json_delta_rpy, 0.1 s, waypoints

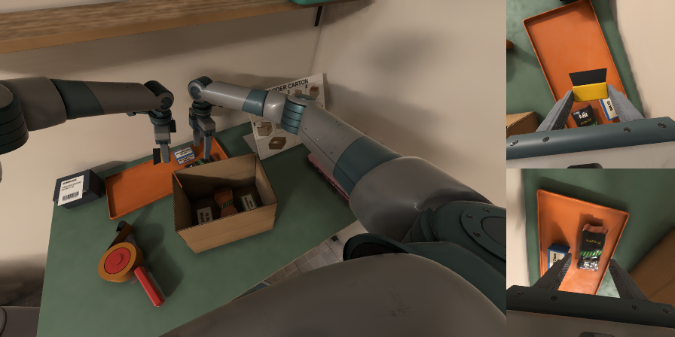R 720 -31 907, -6 23 -97, -97 -25 0, 82. L 738 110 929, 11 25 -96, 99 -7 10, 75. Base. Head -22 52. Camera 128 -28 1483, 57 -23 -79, -37 -93 0

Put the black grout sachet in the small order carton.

{"right": {"position": {"x": 0.4, "y": 0.0, "z": -0.1}, "rotation": {"roll": 0.1, "pitch": 0.0, "yaw": 0.0}}, "left": {"position": {"x": -23.7, "y": -14.2, "z": 40.0}, "rotation": {"roll": 0.5, "pitch": -1.4, "yaw": -1.7}, "grip": 0.54}, "base": {"forward": -0.4, "left": 0.0, "turn_left": 0.0}, "head": {"pan": 0.9, "tilt": -0.2}}
